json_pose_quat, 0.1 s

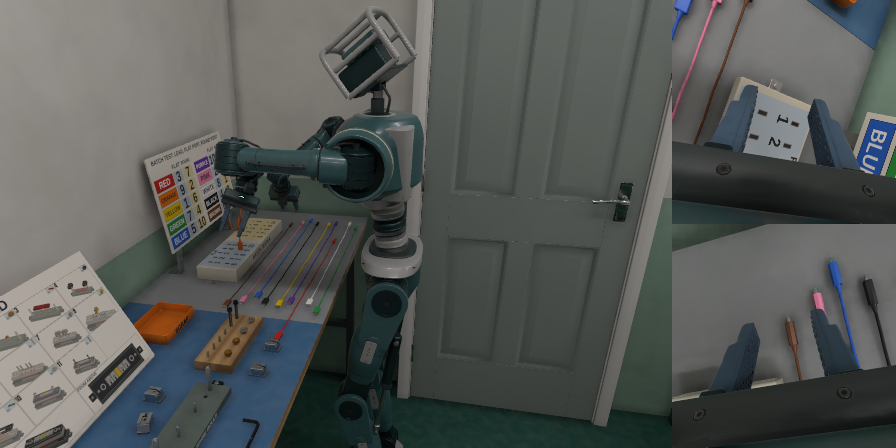R 424 -397 90, 1 -64 -77, -100 0 -1, 46. L 462 74 165, 20 52 -83, 93 16 32, 45. Base. Camera -149 1355 711, 20 -91 -36, -98 -21 0
{"right": {"position": [0.424, -0.397, 0.090], "rotation": [0.239, 0.664, -0.665, 0.244], "gripper": 0.046}, "left": {"position": [0.462, 0.074, 0.165], "rotation": [0.083, -0.586, -0.756, -0.279], "gripper": 0.045}, "base": [0.000, 0.000, 0.000]}

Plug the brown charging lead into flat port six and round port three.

{"right": {"position": [0.424, -0.399, 0.077], "rotation": [0.249, 0.662, -0.661, 0.251]}, "left": {"position": [0.446, 0.134, 0.142], "rotation": [0.192, -0.605, -0.705, -0.316]}}
